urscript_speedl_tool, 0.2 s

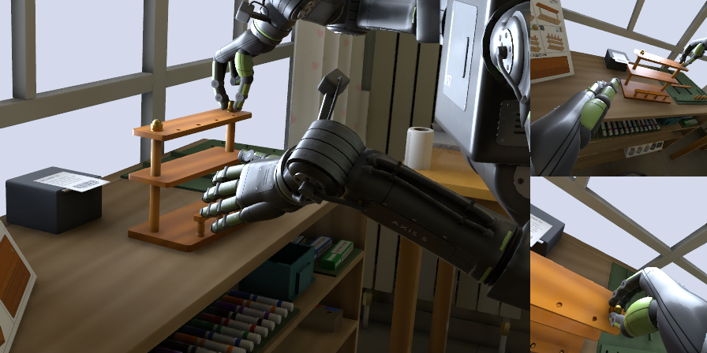R -43 270 1515, 0 100 0, -79 0 61, 9, tips 14 36 124, 24 57 125, 6 62 126, -10 43 56, -22 41 51. L 49 311 1045, 35 57 74, 92 -7 -38, 29, tips 56 -104 74, 27 -143 96, 4 -153 102, -18 -147 95, -40 -123 85. Base. Camera 469, 2 26 97, 100 -6 0

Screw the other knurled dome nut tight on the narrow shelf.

speedl(in_tool([0.002, 0.002, -0.001, 0.01, 0.01, -0.25]), a=5) # right
rq_move(229) # right
set_thumb([-0.006, -0.045, 0.010]) # right
set_index([0.004, 0.019, 0.005]) # right
set_middle([0.000, 0.041, 0.011]) # right
set_ring([0.000, 0.000, 0.000]) # right
set_little([0.000, 0.000, 0.000]) # right
speedl(in_tool([-0.003, -0.003, -0.002, 0.00, 0.00, 0.00]), a=5) # left
rq_move(178) # left
set_thumb([0.000, 0.000, 0.000]) # left
set_index([0.000, 0.000, 0.000]) # left
set_middle([0.000, 0.000, 0.000]) # left
set_ring([0.000, 0.000, 0.000]) # left
set_little([0.000, 0.000, 0.000]) # left
set_base([0.000, 0.000, 0.00])
